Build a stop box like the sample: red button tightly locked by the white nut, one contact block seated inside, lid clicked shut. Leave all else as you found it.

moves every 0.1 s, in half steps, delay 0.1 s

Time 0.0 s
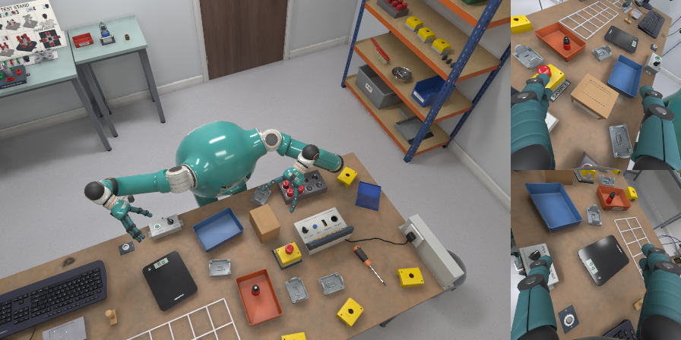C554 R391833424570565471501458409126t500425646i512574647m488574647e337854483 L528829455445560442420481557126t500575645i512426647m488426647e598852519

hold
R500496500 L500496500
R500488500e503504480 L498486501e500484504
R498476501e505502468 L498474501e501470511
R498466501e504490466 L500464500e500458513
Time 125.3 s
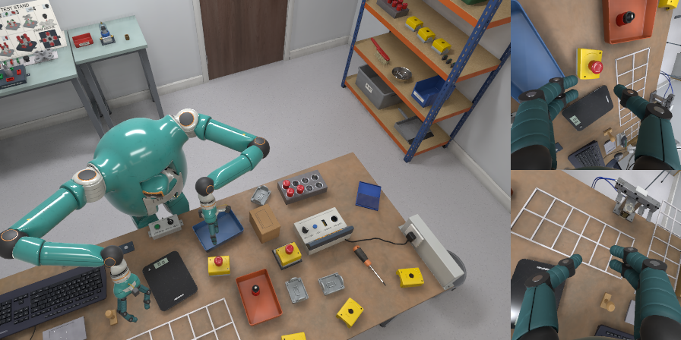C554 R403830340527582449438475426040t500471646i512528647m488528647e314765373 L462836416511589456513454412052t500535645i512466646m488466647e507795496

hold
hold
hold
L498500500
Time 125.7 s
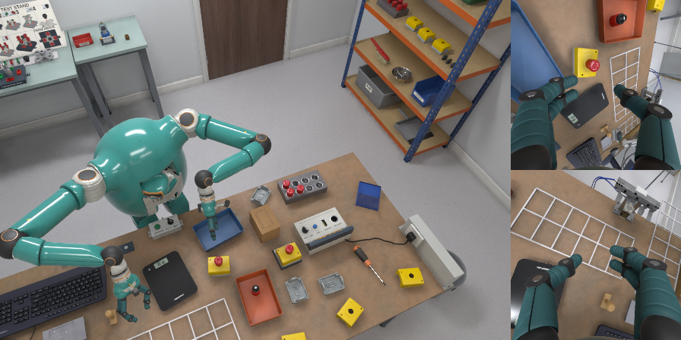C554 R403830340527582449438475426040t500471646i512528647m488528647e314765373 L462834418511586450513449415052t500535645i512466646m488466647e508795499

hold
hold
hold
hold
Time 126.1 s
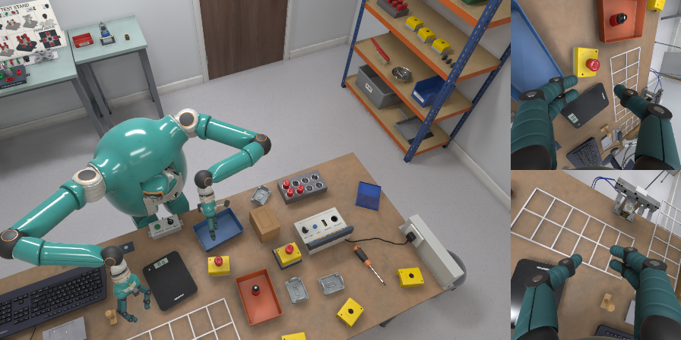C554 R403830340527582449438475426040t500471646i512528647m488528647e314765373 L462834418511586450513449415052t500535645i512466646m488466647e508795499

hold
hold
hold
hold
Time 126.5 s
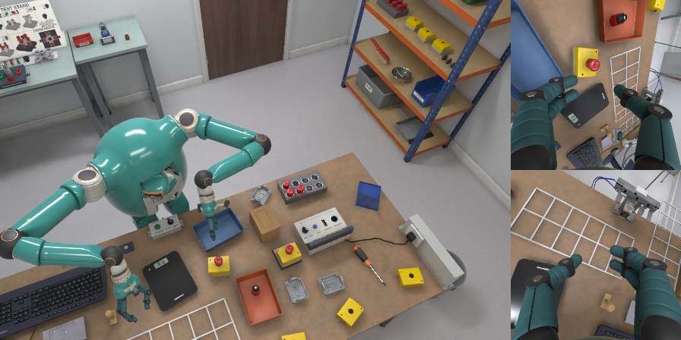C554 R403830340527582449438475426040t500471646i512528647m488528647e314765373 L462834418511586450513449415052t500535645i512466646m488466647e508795499

done
